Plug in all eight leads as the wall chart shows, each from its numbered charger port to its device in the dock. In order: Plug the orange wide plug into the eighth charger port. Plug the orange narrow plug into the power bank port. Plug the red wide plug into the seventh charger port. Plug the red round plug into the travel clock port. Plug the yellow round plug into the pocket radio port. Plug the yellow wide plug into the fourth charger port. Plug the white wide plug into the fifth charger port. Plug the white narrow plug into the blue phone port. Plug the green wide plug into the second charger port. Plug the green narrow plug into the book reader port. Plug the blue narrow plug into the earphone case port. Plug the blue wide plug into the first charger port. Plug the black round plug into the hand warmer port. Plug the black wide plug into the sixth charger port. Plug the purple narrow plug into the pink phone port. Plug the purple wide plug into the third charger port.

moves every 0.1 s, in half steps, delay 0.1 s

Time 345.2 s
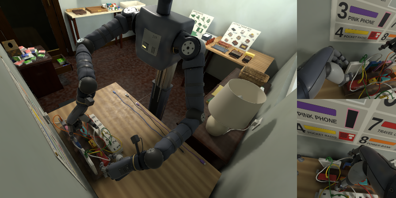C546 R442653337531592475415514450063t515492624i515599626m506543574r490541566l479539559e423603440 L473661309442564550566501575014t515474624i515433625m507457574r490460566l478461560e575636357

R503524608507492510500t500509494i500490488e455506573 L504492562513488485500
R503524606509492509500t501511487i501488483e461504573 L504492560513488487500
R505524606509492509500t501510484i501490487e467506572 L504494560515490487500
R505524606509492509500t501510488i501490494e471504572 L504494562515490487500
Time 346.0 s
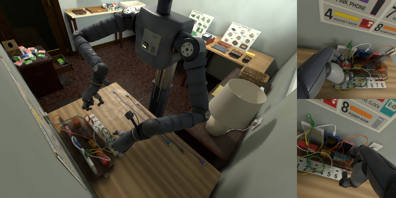C546 R442663382519597485419507441018t517523606i517568608m506543574r490541566l479539559e408605471 L474658335446564554550473582015t515474624i515432625m507457574r490460566l479461560e585638363

R503524604509492509500t499499499i500495498m500500499r500500498l500500499 L504492562515488487500
R505524604509492509500t500499500i500498500m500500501r500499500l501500500 L504492562515488485500
R503524606507494510500t500503500m500500501r500500501 L504494562515490485500
R505524606507494510500r500500501l500500501 L502494562515490487500
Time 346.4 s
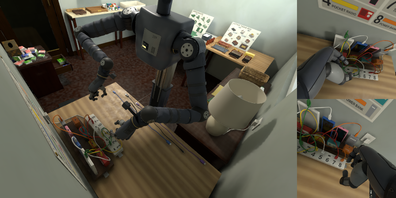C546 R443668405512599491422504437013t517525606i518564607m506543573r490540565l479539559e405606487 L475657348447564556540460583015t515474624i515432625m507457574r490460566l479461560e584641366

R505528604507492510500t501505498i501495498m500500499r500500499l500500499e503492578 L502492562513490487500
R507534602507492508500t501502500i500499500m500501500r501500500l500501500e509492576 L504492562513490485500
R510546598506496506500t500503499i500497499m500500499r500500499l500500499e515500573 L504492562515488485500
R512556591504498504500t500499501i500502501m500500501r500500501l500500501e520506569 L504494562515488487500
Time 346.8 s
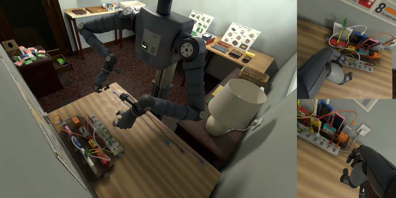C546 R443674427506600495426501433007t518530606i518562607m506543574r490540565l479539559e406605504 L475655362449563559528448581015t515474624i515432625m507457574r490460566l479461560e581643368

R514562587502498504500i500502501e522508563 L504494560515490487500
R514566587502498504500e522508557 L504494558513490487500
R516566585502498502500e521506551 L503494550511492489500
R514566585502498502500e523506545 L503496542509494489500
